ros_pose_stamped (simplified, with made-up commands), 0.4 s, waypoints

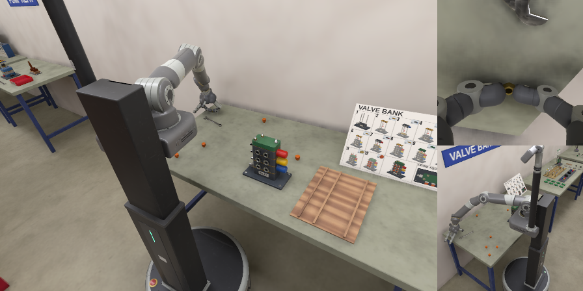R 773 300 0, 28 5 -96, -18 98 0, 7, tips 0 -17 158, 30 125 157, 0 13 161, -30 119 162. Base. Camera -505 -676 860, 65 49 -59, 53 -84 -12
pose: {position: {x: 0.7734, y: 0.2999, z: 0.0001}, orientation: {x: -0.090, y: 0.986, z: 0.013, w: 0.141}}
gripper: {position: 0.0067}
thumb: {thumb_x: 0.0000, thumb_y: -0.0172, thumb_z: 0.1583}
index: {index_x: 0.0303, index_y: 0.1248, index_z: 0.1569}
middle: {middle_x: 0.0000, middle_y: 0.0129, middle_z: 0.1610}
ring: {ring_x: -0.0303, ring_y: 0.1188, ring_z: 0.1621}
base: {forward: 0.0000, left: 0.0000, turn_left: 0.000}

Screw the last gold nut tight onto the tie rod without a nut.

pose: {position: {x: 0.7735, y: 0.2996, z: -0.0013}, orientation: {x: -0.090, y: 0.986, z: 0.013, w: 0.140}}
gripper: {position: 0.0000}
thumb: {thumb_x: 0.0000, thumb_y: -0.0146, thumb_z: 0.1566}
index: {index_x: 0.0303, index_y: 0.1172, index_z: 0.1634}
middle: {middle_x: 0.0000, middle_y: 0.0072, middle_z: 0.1577}
ring: {ring_x: -0.0303, ring_y: 0.1172, ring_z: 0.1636}
base: {forward: 0.0000, left: 0.0000, turn_left: -0.001}
